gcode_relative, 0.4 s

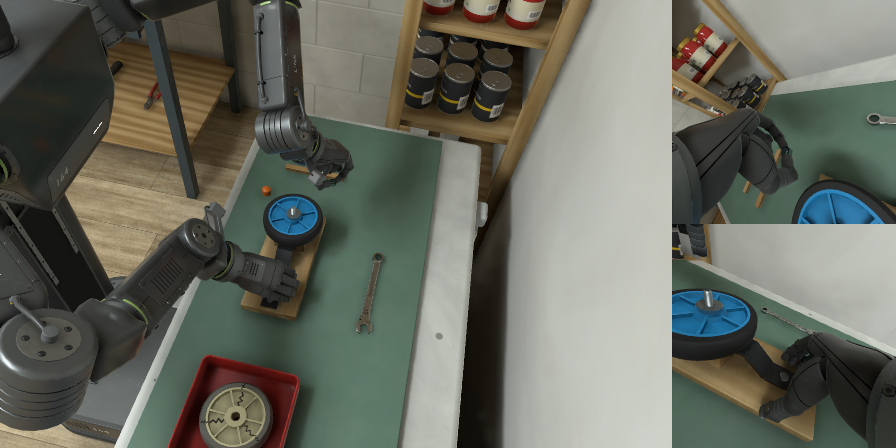R 454 -53 47, 1 37 -93, 100 -1 0, 65, tips 13 1 105, 18 78 105, 4 78 105, -10 79 102, -23 80 90. L 523 124 123, 0 0 -100, -62 -78 0, 3, tips 14 -27 90, 17 -49 92, 5 -38 52, -8 -34 48, -18 -34 43. Base. Camera 636 -547 886, -9 60 -79, 98 21 5

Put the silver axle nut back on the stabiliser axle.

T1 G91 G1 X0.0 Y-0.3 Z0.0 A0.0 B0.0 C0.0 S64.9
T2 G91 G1 X-38.8 Y-42.8 Z2.2 A0.2 B-0.1 C24.5 S0.0
